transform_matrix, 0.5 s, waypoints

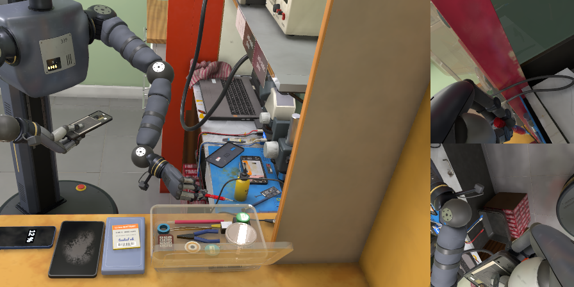R 395 -132 950, 8 99 15, 18 14 -97, 1, tips 15 37 125, 22 54 126, 3 53 126, -12 51 120, -27 49 109. L 742 39 809, 72 67 -21, -68 73 1, 0, tips 16 -43 124, 25 -53 126, 6 -49 123, -11 -43 56, -22 -42 51. Camera 1371 -853 1711, -47 69 -55, 78 61 10
right matrix: 0.980 0.185 0.075 0.395 -0.102 0.139 0.985 -0.132 0.171 -0.973 0.155 0.950; gripper: 0.001; thumb: 0.015 0.037 0.125; index: 0.022 0.054 0.126; middle: 0.003 0.053 0.126; ring: -0.012 0.051 0.120; little: -0.027 0.049 0.109
left matrix: -0.157 -0.679 0.717 0.742 -0.134 0.734 0.666 0.039 -0.978 0.008 -0.206 0.809; gripper: 0.000; thumb: 0.016 -0.043 0.124; index: 0.025 -0.053 0.126; middle: 0.006 -0.049 0.123; ring: -0.011 -0.043 0.056; little: -0.022 -0.042 0.051

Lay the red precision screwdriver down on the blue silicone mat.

right matrix: 0.980 0.184 0.075 0.394 -0.102 0.140 0.985 -0.132 0.171 -0.973 0.156 0.951; gripper: 0.000; thumb: 0.019 0.067 0.111; index: 0.019 0.031 0.115; middle: 0.004 0.046 0.123; ring: -0.012 0.048 0.118; little: -0.028 0.049 0.109
left matrix: -0.153 -0.679 0.718 0.755 -0.128 0.734 0.667 0.053 -0.980 0.010 -0.199 0.804; thumb: 0.017 -0.056 0.119; index: 0.021 -0.043 0.122; middle: 0.006 -0.046 0.122; little: -0.021 -0.041 0.051
